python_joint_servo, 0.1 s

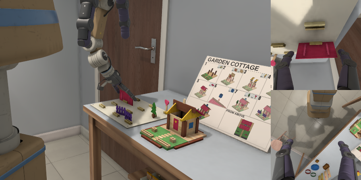R joints 131 -1 -108 93 -69 39 95, 346 -50 386, 0 0 -100, 0 100 0, 126, tips 0 -74 146, 0 74 147. L joints 16 85 -122 90 42 -35 47, 81 696 40, 36 50 -79, -82 58 0, 126, tips 0 73 146, 0 -73 146. Torso joints 625. Base. Camera 536 -445 417, -32 91 -28, 94 34 3
right.servo_j([2.278, -0.021, -1.884, 1.621, -1.201, 0.686, 1.659])
right.gripper.move(0.126)
right.move_thumb(0.000, -0.074, 0.146)
right.move_index(0.000, 0.074, 0.147)
left.servo_j([0.275, 1.488, -2.126, 1.579, 0.727, -0.618, 0.815])
left.gripper.move(0.126)
left.move_thumb(0.000, 0.073, 0.146)
left.move_index(0.000, -0.073, 0.146)
torso.move(0.625)
base.move(0.000, 0.000, 0.000)

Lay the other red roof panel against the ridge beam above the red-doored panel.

left.servo_j([0.265, 1.453, -2.124, 1.539, 0.719, -0.624, 0.840])
